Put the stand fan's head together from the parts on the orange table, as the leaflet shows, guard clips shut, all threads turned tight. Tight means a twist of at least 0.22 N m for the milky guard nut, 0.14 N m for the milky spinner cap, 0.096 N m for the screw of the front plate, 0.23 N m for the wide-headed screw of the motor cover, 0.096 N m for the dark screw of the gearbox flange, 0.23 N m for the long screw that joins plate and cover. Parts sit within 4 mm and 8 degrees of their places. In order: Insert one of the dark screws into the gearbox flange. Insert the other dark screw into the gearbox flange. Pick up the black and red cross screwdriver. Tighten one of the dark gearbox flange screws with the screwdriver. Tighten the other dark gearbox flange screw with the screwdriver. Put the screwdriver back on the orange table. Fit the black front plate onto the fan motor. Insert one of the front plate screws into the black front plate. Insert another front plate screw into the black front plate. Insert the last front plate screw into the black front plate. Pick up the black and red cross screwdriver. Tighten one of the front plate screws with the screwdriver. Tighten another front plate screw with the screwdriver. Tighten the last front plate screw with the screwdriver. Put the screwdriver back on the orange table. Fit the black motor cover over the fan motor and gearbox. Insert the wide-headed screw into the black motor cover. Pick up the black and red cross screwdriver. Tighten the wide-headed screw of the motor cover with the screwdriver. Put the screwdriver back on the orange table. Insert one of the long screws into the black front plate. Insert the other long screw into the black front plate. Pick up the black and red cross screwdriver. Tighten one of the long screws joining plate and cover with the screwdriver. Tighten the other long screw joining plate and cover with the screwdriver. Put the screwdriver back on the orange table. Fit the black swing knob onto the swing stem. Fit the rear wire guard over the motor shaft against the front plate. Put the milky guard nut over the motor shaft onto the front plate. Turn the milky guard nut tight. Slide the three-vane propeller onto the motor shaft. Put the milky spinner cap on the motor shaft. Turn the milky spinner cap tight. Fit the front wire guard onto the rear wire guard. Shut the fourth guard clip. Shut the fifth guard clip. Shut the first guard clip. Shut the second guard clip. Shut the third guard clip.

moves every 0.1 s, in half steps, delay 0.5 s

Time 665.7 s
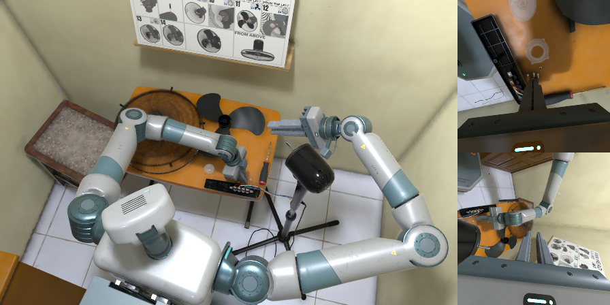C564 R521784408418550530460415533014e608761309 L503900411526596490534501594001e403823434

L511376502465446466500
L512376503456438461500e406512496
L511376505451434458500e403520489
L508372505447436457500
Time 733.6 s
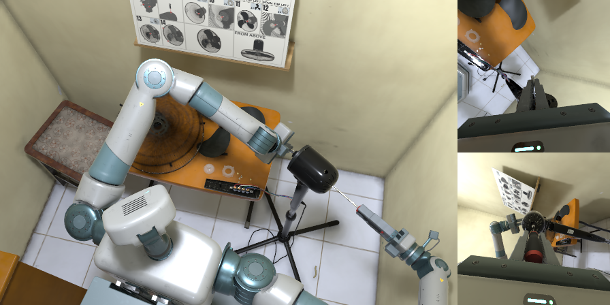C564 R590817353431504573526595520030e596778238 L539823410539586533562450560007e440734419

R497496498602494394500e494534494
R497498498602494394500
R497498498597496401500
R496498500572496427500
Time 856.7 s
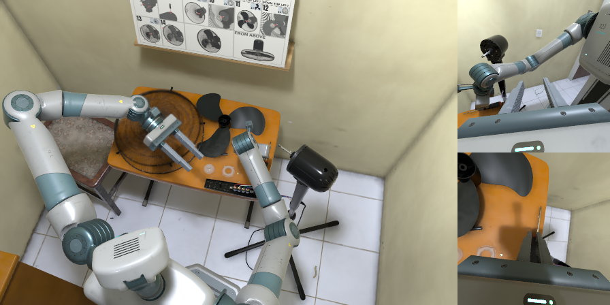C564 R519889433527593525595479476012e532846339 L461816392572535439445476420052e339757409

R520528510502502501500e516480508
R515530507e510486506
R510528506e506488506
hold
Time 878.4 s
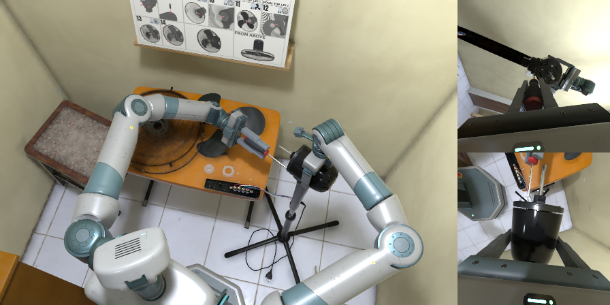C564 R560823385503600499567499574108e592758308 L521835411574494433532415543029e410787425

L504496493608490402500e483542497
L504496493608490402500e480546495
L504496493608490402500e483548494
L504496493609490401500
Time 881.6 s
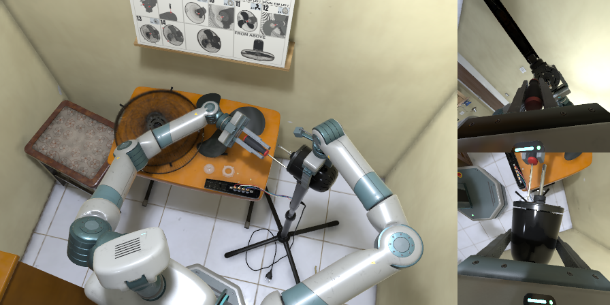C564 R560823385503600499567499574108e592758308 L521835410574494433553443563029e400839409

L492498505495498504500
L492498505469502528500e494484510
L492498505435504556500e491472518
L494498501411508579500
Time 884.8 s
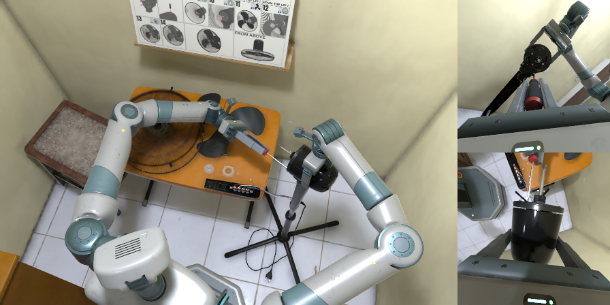C564 R560823385503600499567499574108e592758308 L521835412574494433470408475029e404796425

hold
L498498496
L497498493
hold
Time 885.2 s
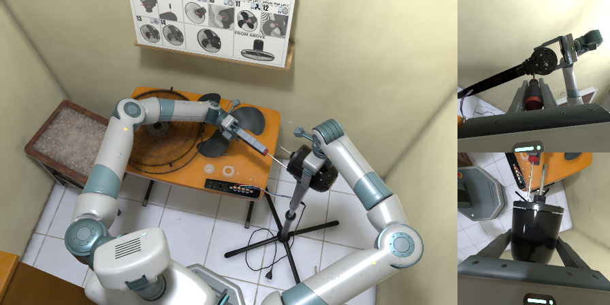C564 R560823385503600499567499574108e592758308 L521835412574494433481403487029e405794425

hold
hold
hold
L499500497
hold
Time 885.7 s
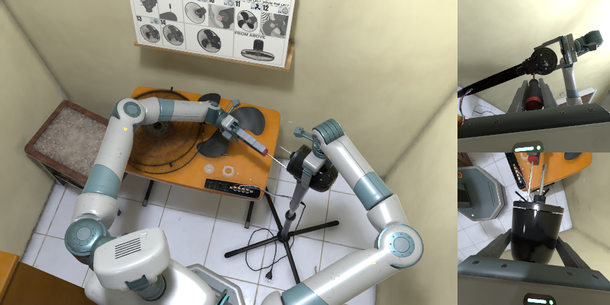C564 R560823385503600499567499574108e592758308 L520835411574494433481403487029e405794425

hold
hold
L500498500
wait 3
L499496497
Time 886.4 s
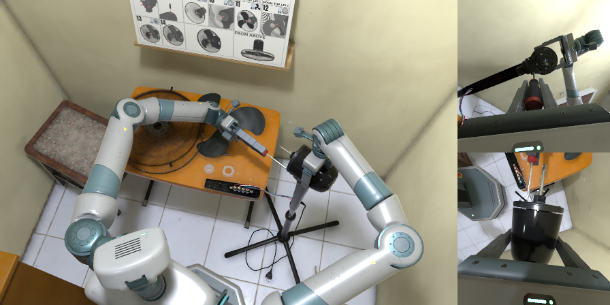C564 R560823385503600499567499574108e592758308 L520835411574494433481403487029e405794425

L500496496
L505496492
L509496489506500494500
L509496489532498471500
L509496489565494441500
L508496491591492418500e493538496
L508496491603490406500e492544495
L510496492608490402500e486544492
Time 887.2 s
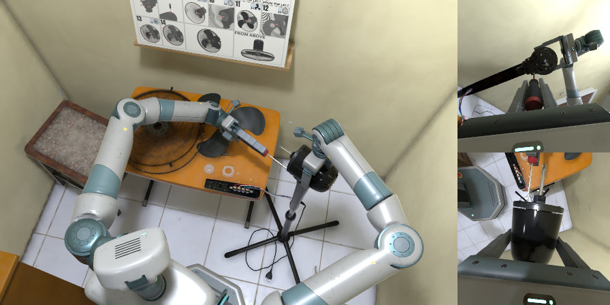C564 R560823385503600499567499574108e592758308 L521835411574494433480403487029e405794425

L510496492609488401500e486548492
L510496492612488400500
L510496492612488400500
L510496492612488400500
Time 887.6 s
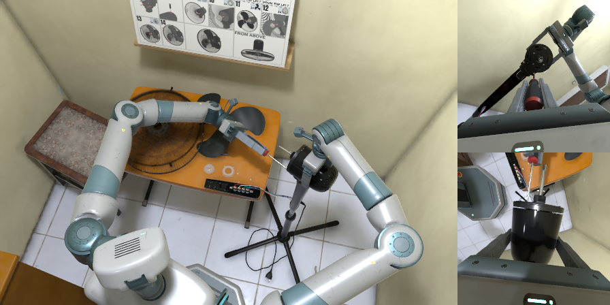C564 R560823385503600499567499575108e592758308 L521835411574494433450429451029e403798425

L510496492610488399500
L510496492610488399500
L510496492610488399500e496552483
L510496492610488399500e497550482
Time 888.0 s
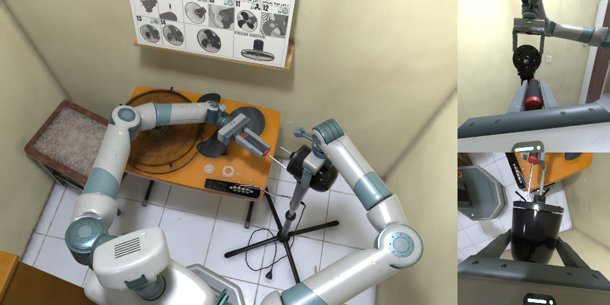C564 R560823385503600499567499575108e592758308 L521835411573494432433510427029e400805423

L510494492610488399500e497548482
L510494492610488399500
L508494491608488398500
L508494491608488398500
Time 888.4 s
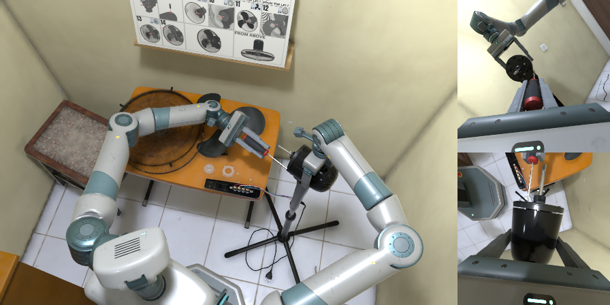C564 R560823385503600499567499575108e592758307 L521835411573495432456572447029e398813421

L509494489610488396500
L509494489610490396500e511554474
L507494488610490396500e515550476
L507494488610490399500e516550475
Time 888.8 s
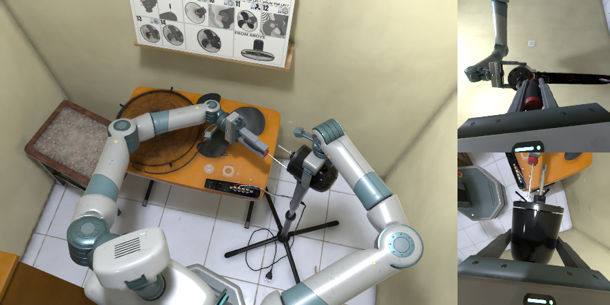C564 R560823385503600499567499575108e592758308 L521835411574495432506600500029e397820419

L507494488610490399500e520550475
L507494488610492399500e522550472
L507496488608492398500e527550472
L507496488610492399500
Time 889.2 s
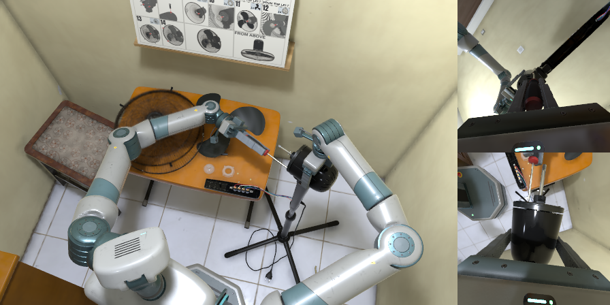C564 R560823385503600499567499575108e592758308 L521835411574495433553566553029e396827416

L507496488605494403500
L507494488578496428500
hold
L506496487520500479500
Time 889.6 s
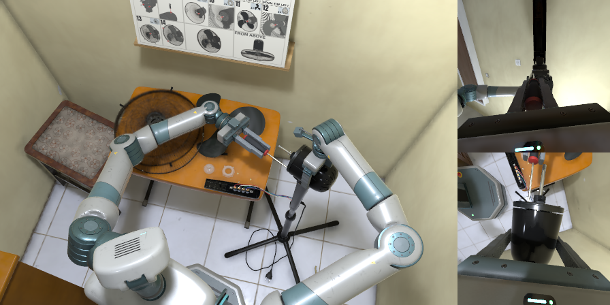C564 R560823385503600499567499575108e592758308 L521835411575495434565482574029e397834412

hold
hold
L506494487499502497500
hold
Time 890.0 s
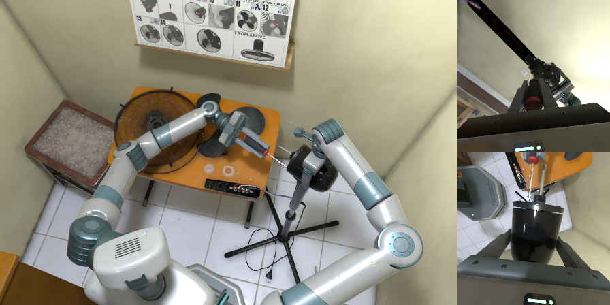C564 R560823385503600499566499575108e592758308 L521835411575495434548435559029e399839409

L501496491
L495496497
L491496499478504517500
L492496502444506548500
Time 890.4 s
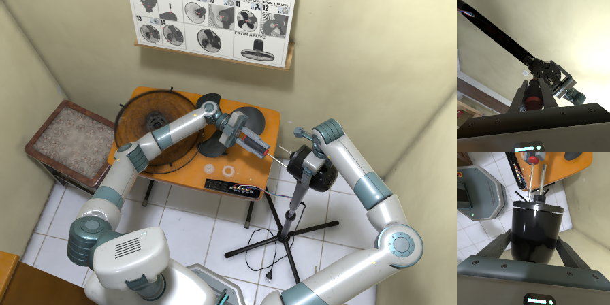C564 R560823385503600499566499575108e592758308 L521835411575495434546432557029e399840408

L493498503415508576500
L496496502398508592500e491460525
L498496499390510597500
L500498500388510600500
L500498500387510602500e496452526
L500498500387510602500
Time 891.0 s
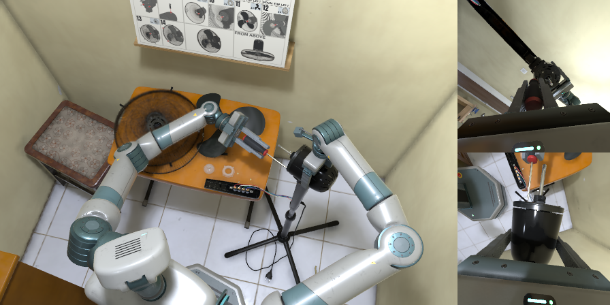C564 R560823385503600499567499574108e592758308 L520835411574494433558457569029e399838410

L500498500387510602500
L499498502387508602500
L500498500387510602500e502448523
L500498500387510602500
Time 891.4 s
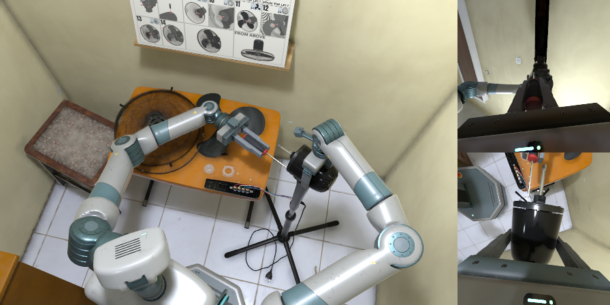C564 R560823385503600499567499574108e592758308 L520835411574493433565535568029e397832413

L498498499387510602500
L498500499386510603500
L498500499386510603500
L500500500387510602500
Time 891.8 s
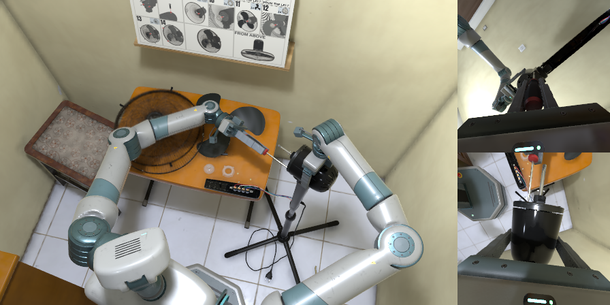C564 R560823385503600499567499574108e592758308 L520835411574493433530593524029e396824417

L500500500387510602500e517450515
L498500499387510602500
L498498499387510602500
L498498499387510602500
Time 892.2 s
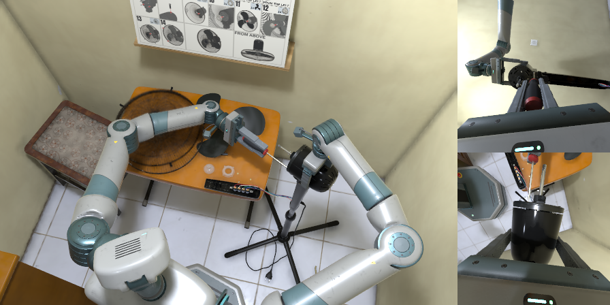C564 R560823385503600499567499574108e592758308 L520835411574494433475590464029e396816420

L499498497387510602500
L498498496387510602500e527452510
L498498496387510602500
L497498498387510602500
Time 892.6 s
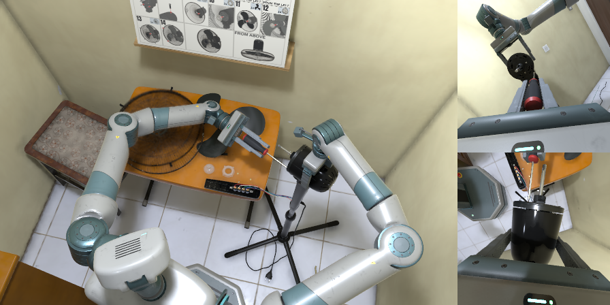C564 R560823385503600499567499574108e592758308 L520835412574494433437528427029e398809423

L499498497385510601500
L499498497385510601500e536460503
L497498498385510601500
L498496499387510602500
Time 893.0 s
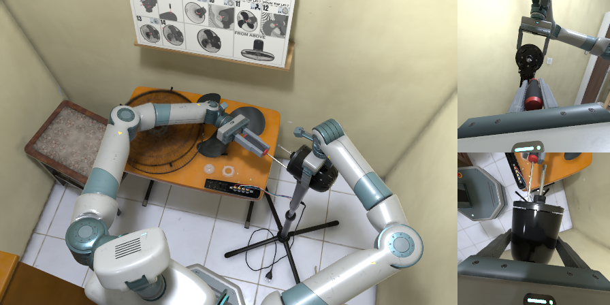C564 R560823385503600499567499574108e592758308 L520835411574494433440448438029e401801424

L498498499409508582500
L498498499441506553500
hold
hold
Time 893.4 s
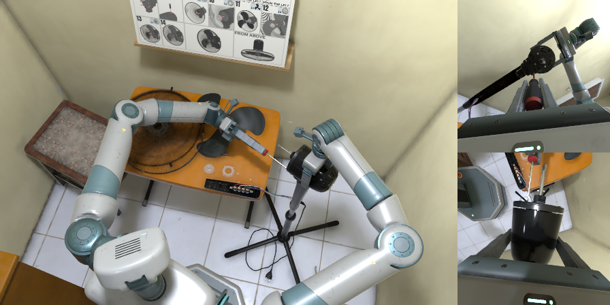C564 R560823385503600499567499574108e592758308 L520835411574493433482402490029e404794425

hold
hold
hold
L500498496
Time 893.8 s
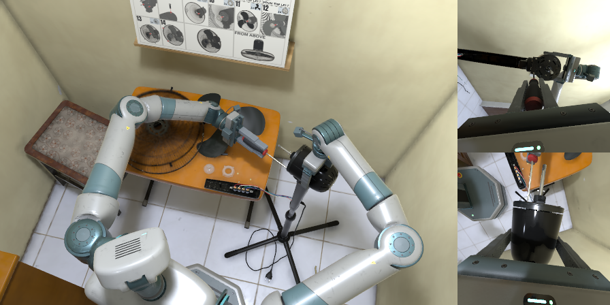C564 R560823385503600499567499574108e592758308 L520835411574494433518406529029e407790425

L504498493
L509496489
L512496489
L509496489
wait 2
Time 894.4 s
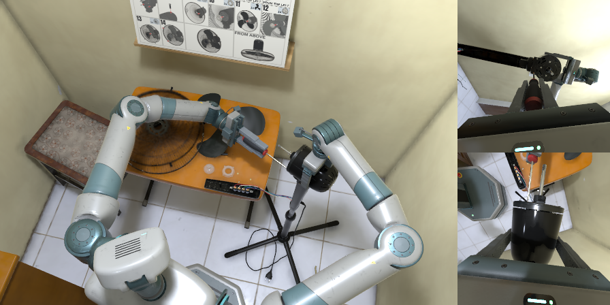C564 R560823385503600499567499574108e592758308 L520835411574494433519407530029e408790425

hold
L505496492533496469500
L505496492569494439500e494524499
L507496493597492412500e486534496
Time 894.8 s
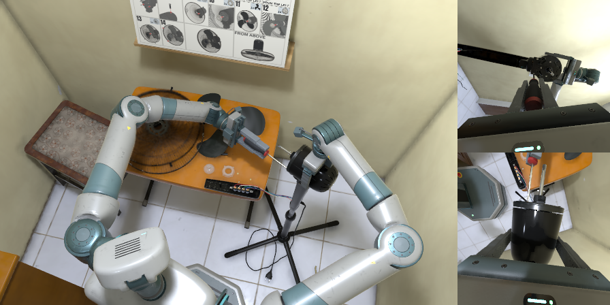C564 R560823385503600499567499574108e592758308 L521835411574494433519407530029e408790425

L507496493608490402500e486542496
L507496493613490398500
L506496490614490397500
L506496490616490398500
L506496490617490396500
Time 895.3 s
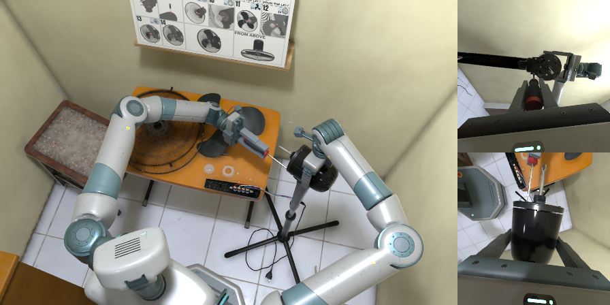C564 R560823385503600499567499575108e592758308 L521835411574494433495400504029e406792425

L506498490617490396500e489552491
L506498490617490396500e490552489
L506498490617490396500e493552489
L506498490617490396500e492554486
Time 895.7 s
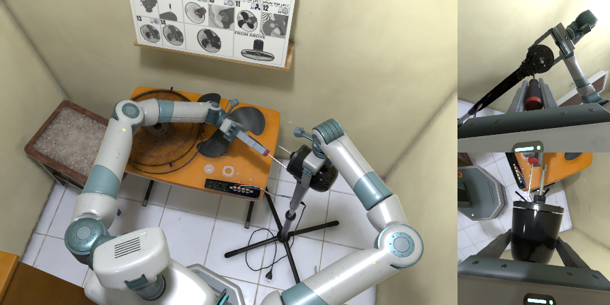C564 R560823385503600499567499575108e592758308 L521835411574494433452425454029e402799424

L506498490617490396500e495556485
L506498490617490396500e496556483
L506498490617490396500e499556483
L508498491617490396500e501558479
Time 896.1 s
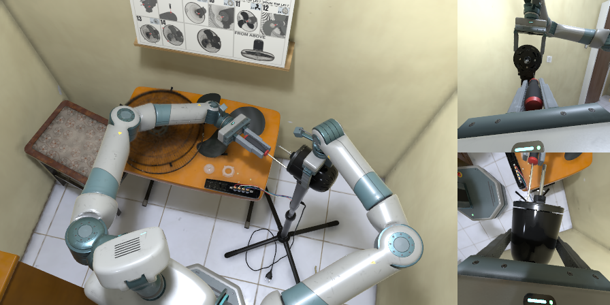C564 R560823385503600499567499575108e592758308 L521835411574494433433498426029e399806423

L508498491615488395500e501554479
L506498490615488395500e504556479
L506498490615488395500
L507498493617488396500
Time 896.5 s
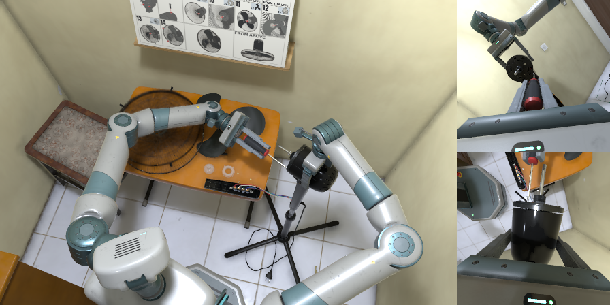C564 R560823385503600499567499575108e592758308 L521835410574494433457573446029e397814421

L507498493618490394500
L507498493616490393500
L507498493615490395500e517552473
L508498491615488395500e517550473
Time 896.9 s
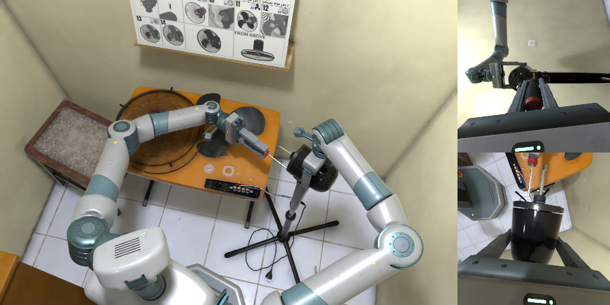C564 R560823385503600499567499575108e592758308 L521835410574494433509600502029e396822418

L507498493615488395500e519546474
L507498493615488395500
L507498493615490395500
L507498493615490395500
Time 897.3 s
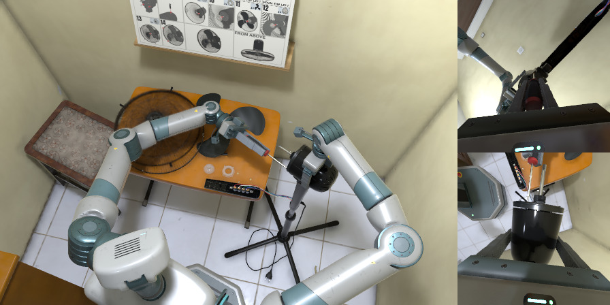C564 R560823385503600499567499575108e592758308 L521835410574494433556561556029e397830414

L507498493617490396500
L507498493610490399500
L505498492582492426500
L505498492549494455500
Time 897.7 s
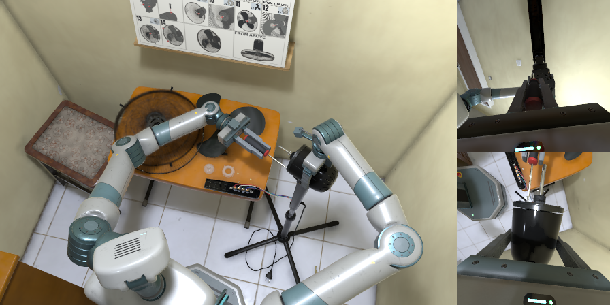C564 R560823385503600499567499575108e592758308 L521835410574494433566483574029e399837410

Le508506495
hold
hold
hold
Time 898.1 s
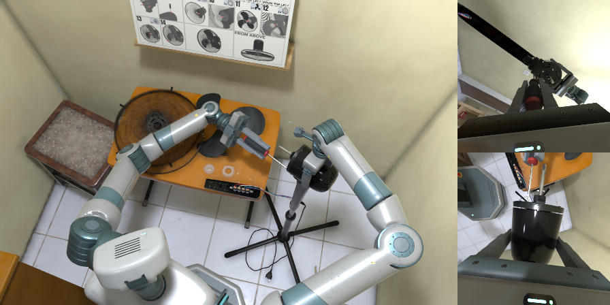C564 R560823385503600499567499575108e592758308 L521835410574494433534417544029e402843406

L507496493501500498500
hold
hold
L499498497
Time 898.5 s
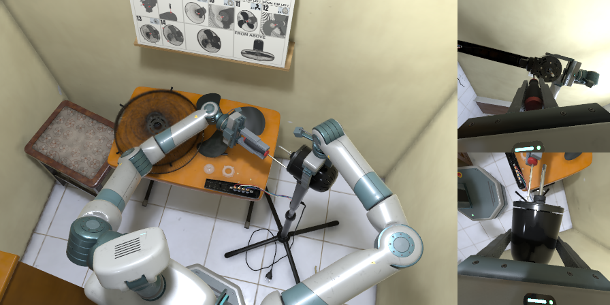C564 R560823385503600499567499575108e592758308 L521835410574494433521408532029e402844406

L493498503495500504500
L491498504468502529500
L491498504432506559500
L494498501405508584500
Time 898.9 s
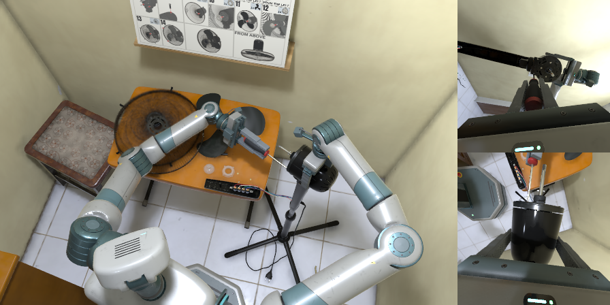C564 R560823385503600499567499575108e592758308 L521835410574494433521408532029e402843406

L497498501393508596500e486462527
L498498499388510600500
L498498499387510602500
L498498499387510602500
L498498499387510602500e490454527
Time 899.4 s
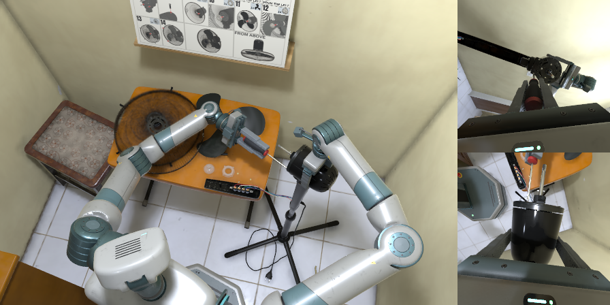C564 R560823385503600499567499574108e592758308 L521835411574493433538422549029e400841407

L498496499387510602500
L498496499387510602500
L498498499386510603500
L497498501386508603500
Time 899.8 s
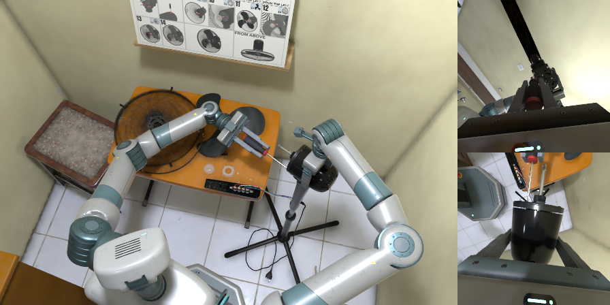C564 R560823385503600499567499574108e592758308 L520835411574493433566491574029e398835411

L498498499386508603500e498450522
L500498500387510602500
L498498499385510601500
L500498500387510602500
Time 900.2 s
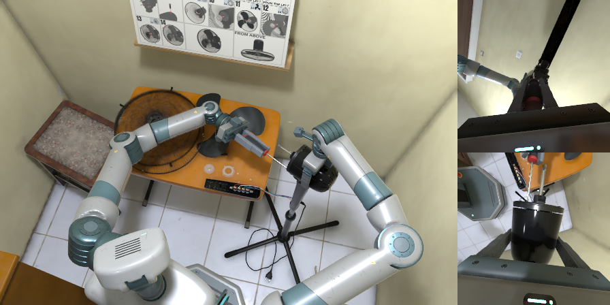C564 R560823385503600499567499574108e592758308 L520835411574493433553567552029e396828415

L500498500387510602500e513450517
L500498500387510602500
L498498499386510603500
L498498499386510603500
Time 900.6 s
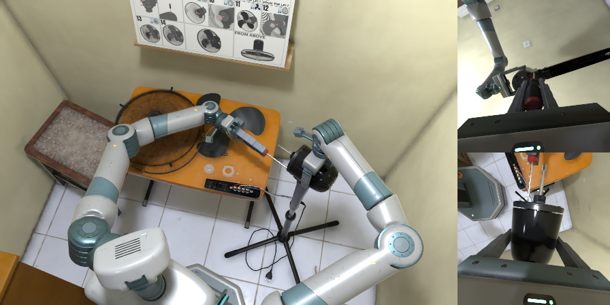C564 R560823385503600499567499574108e592758308 L520835411574494433504600495029e396820419

L498498499386510603500e524448515
L498498499387510602500
L500498500387510602500
L498500499387510602500
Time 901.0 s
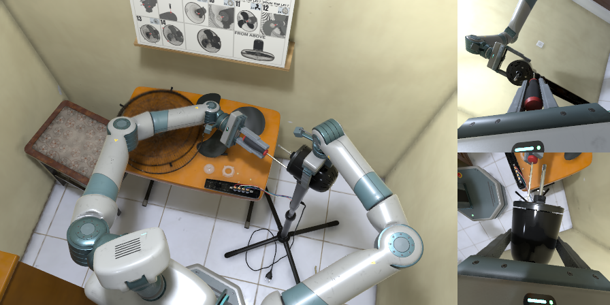C564 R560823385503600499567499574108e592758308 L521835411574493433454567442029e397813421

L499500497387510602500e531454507
L499500497385510601500
L499498497385510601500
L498498499387510602500
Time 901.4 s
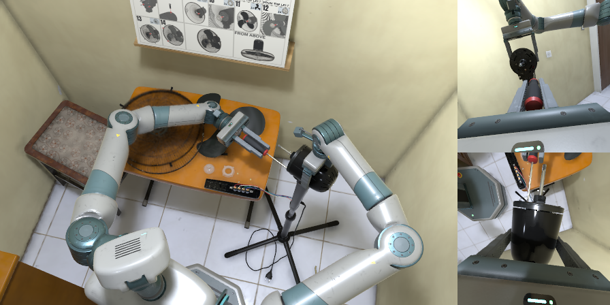C564 R560823385503600499567499574108e592758308 L520835411574494433433490427029e399805424

L498498499387510602500e534458502
L498498499392510598500
L499498497421508571500
L498498499453504541500
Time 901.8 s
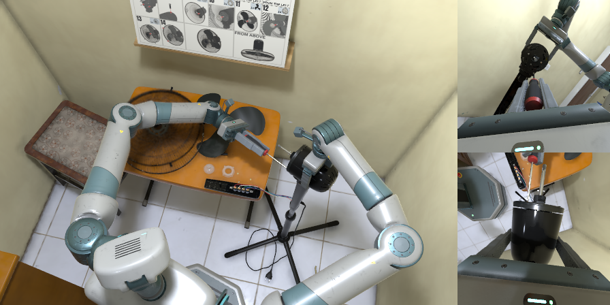C564 R560823385503600499567499574108e592758308 L521835411574494433457420459029e403797425

hold
hold
hold
hold
